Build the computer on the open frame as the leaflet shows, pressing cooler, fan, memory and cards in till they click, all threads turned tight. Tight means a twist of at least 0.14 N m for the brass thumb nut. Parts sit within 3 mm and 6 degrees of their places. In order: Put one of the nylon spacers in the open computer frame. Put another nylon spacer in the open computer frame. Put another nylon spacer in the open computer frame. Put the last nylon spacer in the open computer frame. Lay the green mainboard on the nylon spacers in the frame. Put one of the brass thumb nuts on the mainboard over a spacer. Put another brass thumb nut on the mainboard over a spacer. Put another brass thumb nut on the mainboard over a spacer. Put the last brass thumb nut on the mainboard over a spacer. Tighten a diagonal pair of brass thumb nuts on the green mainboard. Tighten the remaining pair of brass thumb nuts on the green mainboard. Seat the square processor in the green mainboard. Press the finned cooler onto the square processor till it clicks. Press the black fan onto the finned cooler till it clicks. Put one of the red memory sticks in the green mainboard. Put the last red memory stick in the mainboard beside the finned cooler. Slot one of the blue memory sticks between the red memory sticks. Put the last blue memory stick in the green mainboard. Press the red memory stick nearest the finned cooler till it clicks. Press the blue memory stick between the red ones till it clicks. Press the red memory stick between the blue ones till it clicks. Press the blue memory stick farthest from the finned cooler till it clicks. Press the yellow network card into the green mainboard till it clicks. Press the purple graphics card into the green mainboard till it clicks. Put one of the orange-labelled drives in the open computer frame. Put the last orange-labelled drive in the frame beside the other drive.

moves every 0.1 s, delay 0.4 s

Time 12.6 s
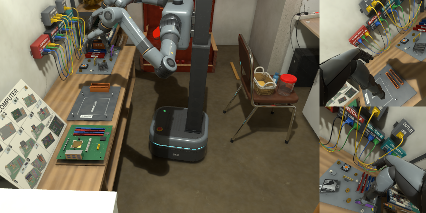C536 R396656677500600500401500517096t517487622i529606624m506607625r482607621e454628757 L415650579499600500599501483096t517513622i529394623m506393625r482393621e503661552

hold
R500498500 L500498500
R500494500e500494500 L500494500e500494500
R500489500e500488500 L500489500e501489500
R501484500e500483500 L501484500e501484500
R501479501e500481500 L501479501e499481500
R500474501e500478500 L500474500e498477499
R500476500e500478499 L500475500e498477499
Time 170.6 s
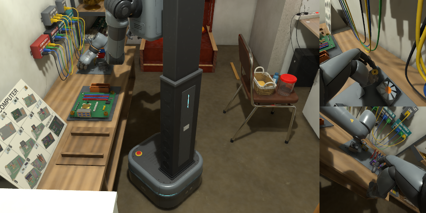C536 R452679686499600500400499504016t517524608i526569609m506544575r487540566e554588702 L367707640457587525537492592006t516470623i525439625m506456566r487459559e438656573

L513497451500499500500e517504455
L513498452e519500456
L513498451e521496457
L513497451e521493457
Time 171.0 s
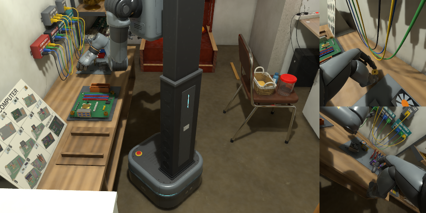C536 R452679686499600500400499504016t517524608i526569609m506544575r487540566e554588702 L371704626457587525537491592006t516470623i525439625m506456565r487458558e443659562

L513497451500499500500e522490457
L513498451e522487459
L513498452e522483459
L513498453e522480461
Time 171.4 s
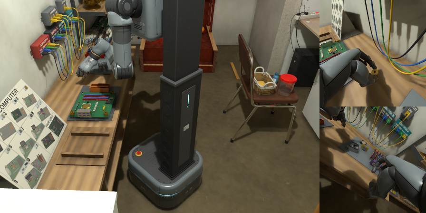C536 R452679686499600500400499504016t517524608i526569609m506544575r487540566e554588702 L377703605457587525537491593006t516470623i525439625m506456565r487458558e451659542

L512497456e521479464
L510498461e518479469
L507498472e512484479
L504499482500499500500e508489487
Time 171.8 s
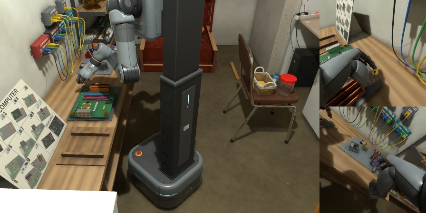C536 R452679686499600500400499504016t517524608i526569609m506544575r487540566e554588702 L382701584457587526536491593006t516470623i525439625m506456565r487458558e461653524

L502500492
hold
hold
L501502499
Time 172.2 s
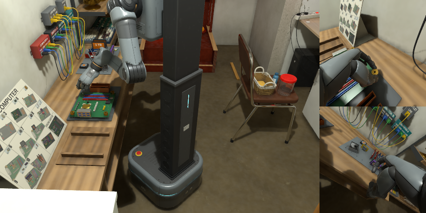C536 R452679686499600500400499504016t517524608i526569609m506544575r487540566e554588702 L386701569457587525536491593006t516470623i525439625m506456565r487458558e469645511

L501504497
L501505496
L501506496
L502506497
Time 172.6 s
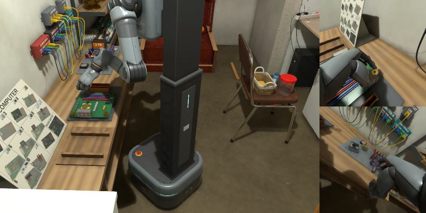C536 R452679686499600500400499504016t517524608i526569609m506544575r487540566e554588702 L387701568457587525536491593006t516470623i525439625m506456565r487458558e469643509

L502505497
hold
hold
hold
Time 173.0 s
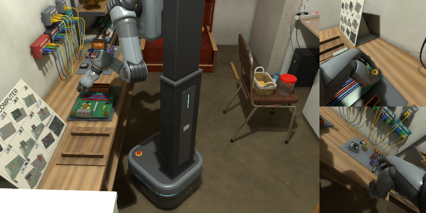C536 R452679686499600500400499504016t517524608i526569609m506544575r487540566e554588702 L387703566457587525536491593006t516470623i525439625m506456565r487458558e470643509

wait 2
L500500501
L499500503
L499500504
L499500504
L499501503
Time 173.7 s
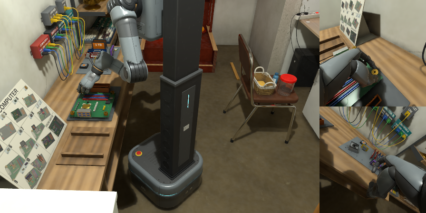C536 R452679686499600500400499504016t517524608i526569609m506544575r487540566e554588702 L387704566457587525536491593006t516470623i525439625m506456565r487458558e471642508

L499502503
L500503502
L500504500
L500505499
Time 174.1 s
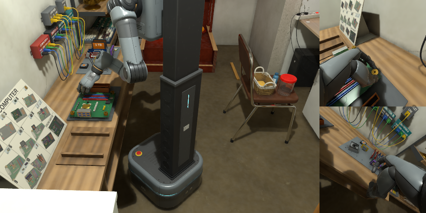C536 R452679686499600500400499504016t517524608i526569609m506544575r487540566e554588702 L387704567457587525536491593006t516470623i525439625m506456565r487458558e470643509

L500505500
L500503500
hold
L500500500
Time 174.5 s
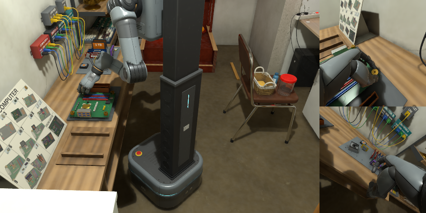C536 R452679686499600500400499504016t517524608i526569609m506544575r487540566e554588702 L387706568457587525536491593006t516470623i525438625m506456565r487458558e470644510

hold
Lt502496500
Lt501499500i500502500
Lt500501500i500499500
Li500499500
Lt500502500i500498500
Lt500503500i500498500
Lt500504500i500496500
Li500496500m500500503r500501503
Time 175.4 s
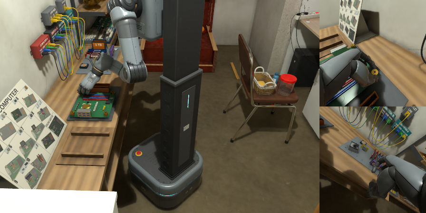C536 R452679686499600500400499504016t517524608i526569609m506544575r487540566e554588702 L387707568457587525536491593008t516471623i525437625m506456565r487458558e470644510

Li500496500m500500506r500501505
Lm500501507r500501506
Lt501501500m500500506r500501505
L500495500m500500504
L500489500r500500502
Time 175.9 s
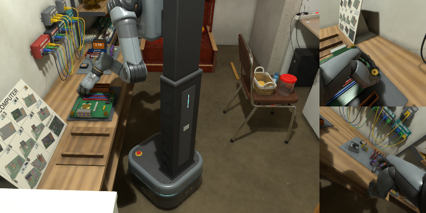C536 R452679686499600500400499504016t517524608i526569609m506544575r487540566e554588702 L387707568457587525536491593014t516475623i525433625m506456565r487458559e470644511

L500480500e500496495
L500473500m500500501e500496494
L500467500e502496495
L500463500e502497496
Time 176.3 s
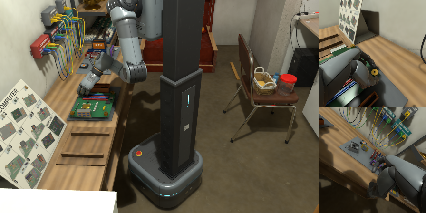C536 R452679686499600500400499504016t517524608i526569609m506544575r487540566e554588702 L387706568457587525536491593016t517476623i526431625m506456573r487460565e470644510

L500462500e501498497
L500465500e500499499
L500474500
L499484500
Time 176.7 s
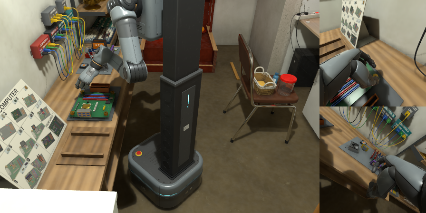C536 R452679686499600500400499504016t517524608i526569609m506544575r487540566e554588702 L387695568457587525536491593016t517476623i526431625m506456575r487460566e470643509

L499493500
L500498500
hold
hold
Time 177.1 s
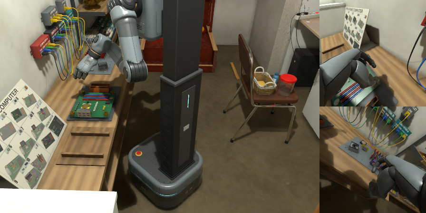C536 R452679686499600500400499504016t517524608i526569609m506544575r487540566e554587702 L387681568457587525536491593016t517476623i526431625m506456575r487460566e470642508

B500500503
B500500511
B500500522
R499500500 L500500499 B500500535
R498500499 B500500546
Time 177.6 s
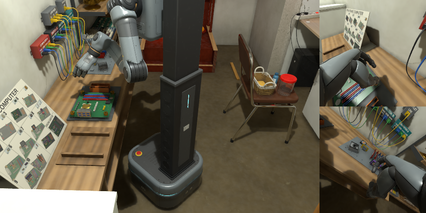C536 R452679686499600500400499504016t517524608i526569609m506544575r487540566e554588702 L387679568457587525536491593016t517476623i526431625m506456575r487460566e470642508

B500500555
L499500499 B500500562
L500500499 B500500569
B500500574
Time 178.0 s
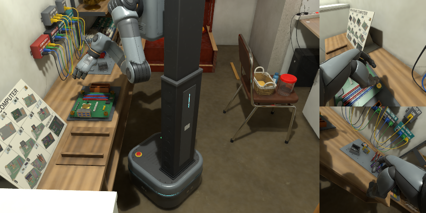C536 R447679683499600500400499498016t517524608i526569609m506544575r487540566e547588704 L388679562455587523530491595016t517476623i526431625m506456575r487460566e474642506

B500500577
L500500499 B500500579
R500500499500499500500 B500500580
B500500578
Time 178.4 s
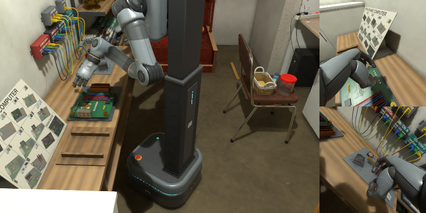C536 R428679671499600500402499480016t517524608i526569609m506544575r487540566e523588710 L393679541452587514513491599016t517476623i526431625m506456575r487460566e488642502

B500500574
B500500569
B500500563
B500500554
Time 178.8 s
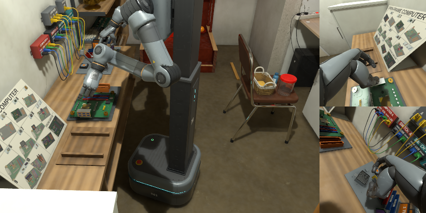C536 R409679650499600500409499458016t517524608i526569609m506544575r487540566e492588711 L405679516450587503490491599016t517476623i526431625m506456575r487460566e507642500

R500499501 L500500501 B500500544
B500500534
R500500501500501500500 B500500523
B500500511
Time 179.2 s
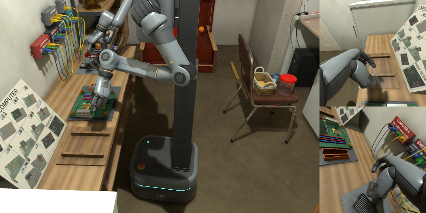C536 R397679629499600500421499439016t517524608i526569609m506544575r487540566e465588705 L421679496451587492469491595016t517476623i526431625m506456575r487460566e524642503

R501500501 L499500501 B495500503
B484500500
B474500500
B474500500
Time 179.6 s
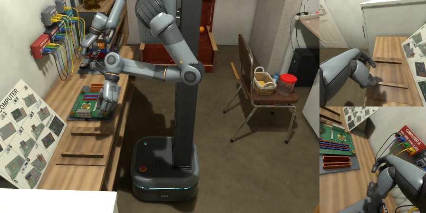C536 R392679617499600500427499431016t517524608i526569609m506544575r487540566e451588700 L431679488452587487459491591016t517476623i526431625m506456575r487460566e532642505

R504498500 B484500500
B495500508
B501500524
L494502499 B501500544
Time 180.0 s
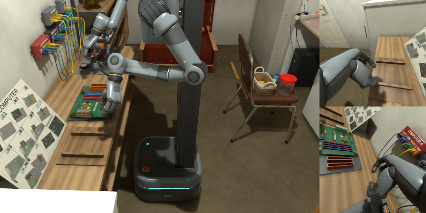C536 R397680616500600500427500431016t517524608i526569609m506544575r487540566e457588700 L436679488452587486458491590016t517476623i526431625m506456575r487460566e538642506

R499500498 B501500557
B500500561
B500500556
B499500544
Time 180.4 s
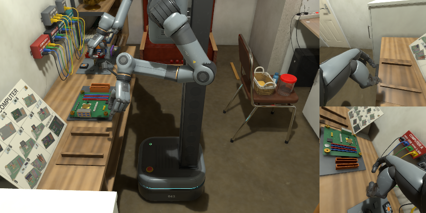C536 R401679614499600500429499429016t517524608i526569609m506544575r487540566e458588699 L444679486452586485456491589016t517476623i526431625m506456575r487460566e544642506

B500500526
hold
R500500502 L499500501
L500500501
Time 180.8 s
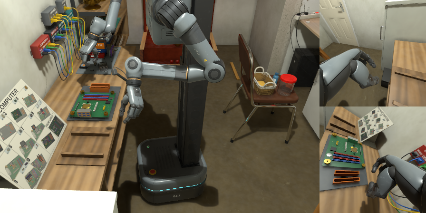C536 R397679593499600500442499418016t517524608i526569609m506544575r487540566e438588687 L461679475455587477441491580016t517476623i526431625m506456575r487460566e556642513

hold
hold
hold
R500500500
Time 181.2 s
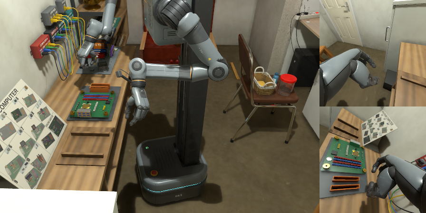C536 R396679588500600500446500416016t517524608i526569609m506544575r487540566e433588684 L465679472457587475438491578016t517476623i526431625m506456575r487460566e559642515

hold
hold
Lt500501501i500499501
Lt500508502i501490502
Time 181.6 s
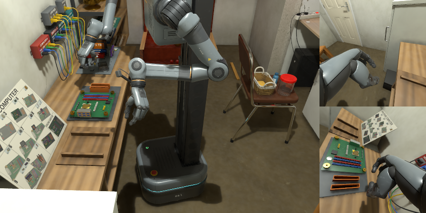C536 R396679589500600500446499416016t517524608i526569609m506544575r487540566e434588684 L465679473456587475438491578016t517476623i526431625m506456575r487460566e559642514

Lt500520502i502478502
Lt500530499i503470499
Lt500528497i502475497
hold
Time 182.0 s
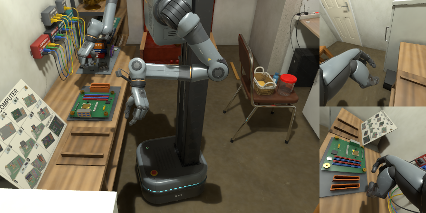C536 R396679589500600500446499416016t517524608i526569609m506544575r487540566e434588684 L465679473456587475438491578017t517477624i526430626m506456575r487460566e559642515

Lt500508498
hold
Li500499500
Le499501505
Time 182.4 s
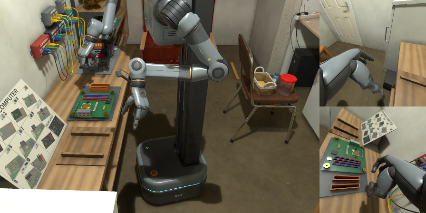C536 R396679588500600500446499416016t517524608i526569609m506544575r487540566e433588684 L465679473456587475438491578064t517508623i529398625m506456575r487460566e559642515

Le498503515
Le497504523
Le497504521
hold
hold
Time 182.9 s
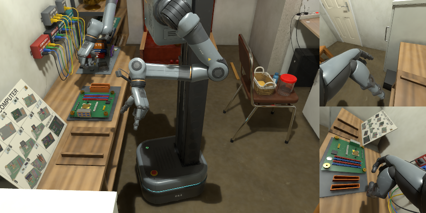C536 R396679588500600500446499416016t517524608i526569609m506544575r487540566e433588684 L465679473456587475438491578071t517513622i529394624m506456575r487460566e559642515

hold
R498504496 L496502504500502499500t500498501i500502501
R496509492 L491504510500505497500t500493502i499508501
R492517486500499500500 L484508519501509493500t500489502i499512501
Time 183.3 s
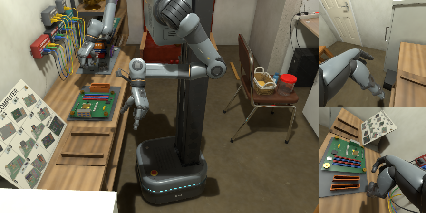C536 R396679589500600499446499416016t517524608i526569609m506544575r487540566e433588684 L465679473457587475438491578070t517513622i529395624m506456575r487460566e557644523

R488525479500498500500 L478512526501513490500t500489501i499512499
R486531473500498500500 L474514530501515490500t500489498i499511494
R485534471500498500500 L473515532502515489500t500491493i499512487e477513491
R485531473500498501500 L474515532502515489500t500489487i499511485e474513492
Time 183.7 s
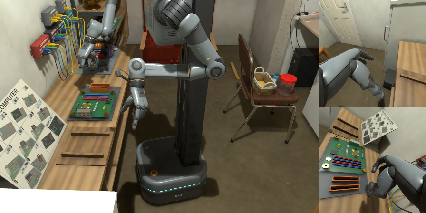C536 R395681587500600500446499416016t517524608i526569609m506544575r487540566e432590683 L463680475457587477440492580066t517510623i529399625m506456575r487460566e556645522

R487528476500498501500 L474515532501516489500t500489486i499510490e473513495
R491520482 L474514532502516489500t500489490i499510496e472513497
R495511490499499500500 L473514533502516490500t500490495i500504499
R498505496 L473514533502515490500t500494499i500502500
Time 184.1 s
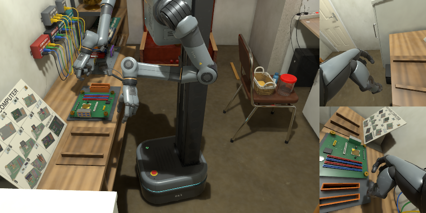C536 R390693576500600500449500414016t517524608i526569609m506544575r487540566e424601672 L453686487468594486457499590042t517495622i527417619m506456575r487460566e547650519

L474514533502515489500t500500499i500503499m500500499r500500499
L475514532502515490500t500501500i500502500m500499500r500500501
L476513529501514491500t500498500i500502500
L482510522501511493500m500500501r500500501e476503500
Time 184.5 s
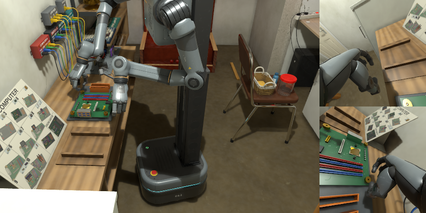C536 R385702568500600500451500413016t517524608i526569609m506544575r487540566e421609663 L442692502481598493479503598022t517481608i526429609m506456575r487460566e535655518

L489506514501507495500t500499500i500502500m500501500r500500499
L495503506t500499500i500500501r500500499
L498500502501501500500i500501500
Lt500499500i500499500
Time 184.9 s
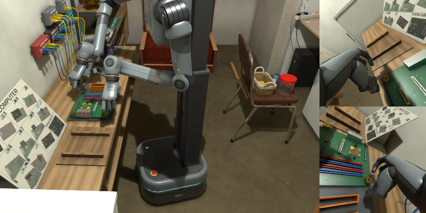C536 R385703568500600499451499413016t517524608i526569609m506544575r487540566e421609663 L432699515496600497501503600020t517479608i526431609m506456575r487460567e521659520

Lr500500501
hold
hold
hold
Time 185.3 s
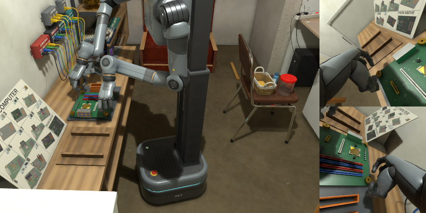C536 R385703568500600499451499413016t517524608i526569609m506544575r487540566e421609663 L429700519501600498508502600017t517477608i526431609m506457575r487460566e517659520

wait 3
R500505500 L500504499
R500509500 L500509499
R501512500 L499513499
R501513500 L499514499
R500512500 L499513500
R500509500 L500512500
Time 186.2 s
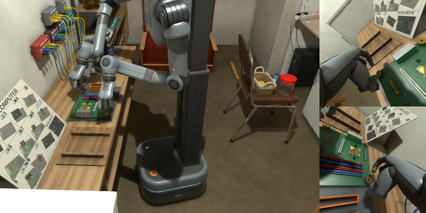C536 R385704568500600499451499413016t517524608i526569609m506544575r487540566e421610663 L429701519500600499508501600016t517477608i526431609m506457575r487460567e517659519

L500510500
Rt500502500i500497500 L500508500t500497500i500503500
R500500500t500505500i499495500 Lt500495500i500505500
L500501500
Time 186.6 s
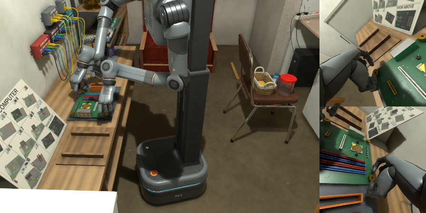C536 R385709568500600499451499413016t517524608i526569609m506544575r487540566e422614661 L428707519501600499508501600016t517477608i526431609m506457575r487460567e517659520

Ri500497500 Li500504500
Rt500502500i500498500 Lt500502500i500501500
Rt501504498i500494497m500500499r500500499 Lt501497498i500505498m500500499r500500498
Rt502514494i499485492m500500497r500500497 Lt502486494i499514493m500500497r500500497
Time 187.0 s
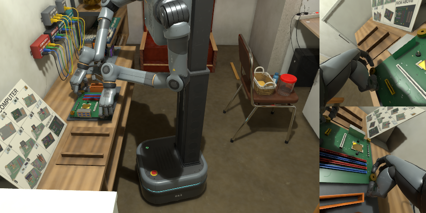C536 R385710568500600499451499413013t517525608i526566609m506544575r487540566e422615661 L428710519500600499508501600013t517474608i526433609m506457575r487460567e517659520

Rt503520489i498480487 Lt503479491i499519489
R500499500500501500500t503516492i499484490m500500497r500500497 L500500500500502500500t502482493i499516491m500500497r500500497
R500499500501508500500t503515493i499484492m500500497r500500497 L500500500500508500500t502484493i499515492m500500497r500500497
R500499500501517500500t502512495i499487494m500500497 L501500500500517500500t502487495i499513494m500500497r500500497
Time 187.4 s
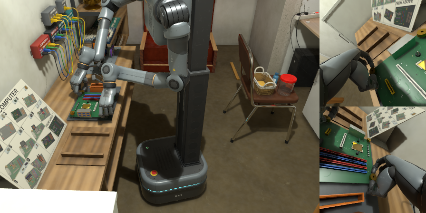C536 R385710568500600499451499413008t517529608i525563609m506544574r487540566e422615661 L428710519500600499508501600010t517473607i525437609m506457574r487460567e517659520

R500499501500532500500t502510496i499490495m500500497r500500497e520528504 L500500499500532500500t502490496i499511495m500500497r500500497e518494463
R501500502500546500500t503507497i500493497m500500497 L499501498501546500500t502492496i499509495m500500497r500500497
R501500502501553500500t503504498i500495498m500500497r500501497e522538486 L499501499501553500500t502494497i499507496m500500497
R501500501501554500500t503503499i500496498m500500497 L499501500500554500500t502496499i499505498m500500497r500499497
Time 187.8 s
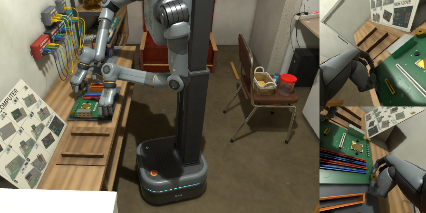C536 R385710568500600499447499415006t517530607i525561608m506544570r487541562e424616662 L428710519500600498513502599006t516470607i525438609m506457570r487460563e518659518

R502500501500554500500t502501499i500497498r500501498 L498500501500555500500t502498499i500504498e507467436
R502499500500554500500i500498499m500501499r500501500 L498500501501555500500i500503499m500499499r500499499
R502500499501554500500t501500499i500499499m500501501r500500501e512526452 L498500502502555500500t501499500i500502499m500499500r500499501e485456438
R502499499501552500500i500499500m500500503r500500503 L499500502502552500500m500500502r500500502
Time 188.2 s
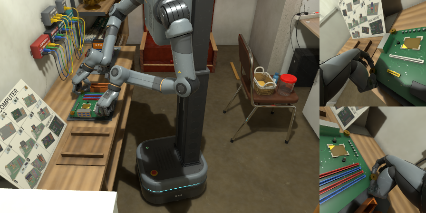C536 R386710569500600499408500462006t516530607i525561609m506544567r487541559e433630660 L428710518500600498567502574007t516471607i525439609m506457567r487460559e526654499

R502499498501544500500t501500500m500499504r500499503 L499500501501545501500m500500503r500500503
R502500498501533500500m500499504r500499503 L499500500501534501500m500500503
R501500498501518500500t501501499m500500502 L499500500501518500500t500499500m500500502
Rt501501499 Li500502500r500501501
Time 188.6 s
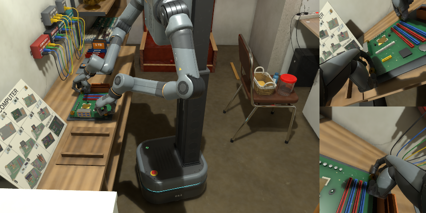C536 R386710570500600499408501540007t517529607i525561608m506544565r487542558e440644644 L427710519499600498600501503007t518471607i525438609m506456565r487458558e525639473

Rm500500501 L500499500500501500500m500500501
Rt501500500r500500501
R500500499500500500500 Lm500500501r500500501
Ri500499499m500500501r500500502 Lm500500502r500500502
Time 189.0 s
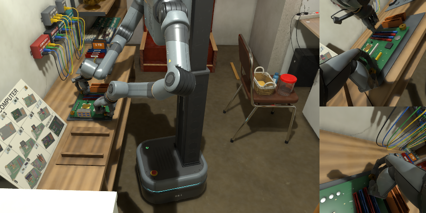C536 R387710569500600499439500579007t517528608i525561609m506543569r487541562e443648629 L426710519498600499589501454008t518471608i525439608m506456568r487458560e514625460

Li500501499
Rm500500501 Lm500500502r500500502
Rt500502499i500497499 Lt499500500
Rt500503499i499496499m500500498r500500498 Lm500500502
Rt500504499m500500497r500500497 Li500501500r500500501
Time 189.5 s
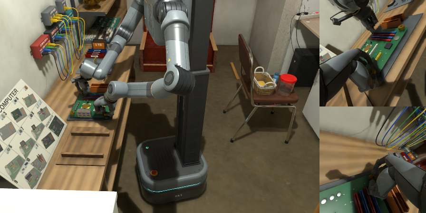C536 R387710569500600500439500579008t517528607i525562609m506543571r487541563e443648629 L426710519498600499589501454008t518472608i525439609m506456570r487459562e514625459

R500500499i500495498m500500497
Rt501502499i500496498m500500497r500500497
Rt501501500i500497499m500501498r500501498
Rm500501500r500501499
Rt501500500i500498499m500500502r500500501
R501500499500499500500t500501500i500499500m500500501 L499500499500499500500
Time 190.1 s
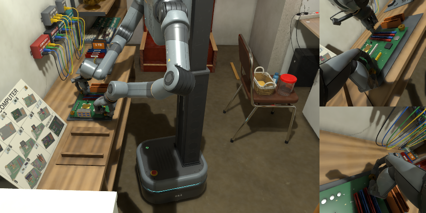C536 R387710569500600500439500579007t517529607i525561609m506544568r487541561e443648629 L426710519498600499589501454008t518472608i525439609m506456573r487459564e514625459

R501500499500498500500t500500499i500499500m500500499r500499500 L499501497499498499500i500501500
R500501500501494500500t500499500i500501500r500500499e496498506 L500501497499494499500t500501500i500499500
R500501500501489500500t500498500 L500500498499489500500t500502500i500498500
R499500500500478500500t500497500i500502499 L501500499499478500500t500503500i500497500e520521518
R499500500500462500500t500496500i500503499 L501500500500462500500t500504500i500497500
